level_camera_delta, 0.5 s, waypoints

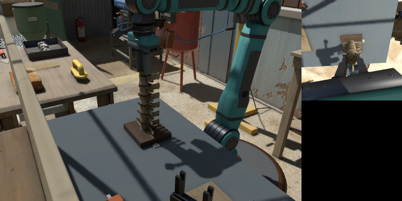R -26 316 843, 0 100 0, -62 0 78, 27. Camera 579, 0 46 89, 100 0 0

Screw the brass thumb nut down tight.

R500501501500500500515
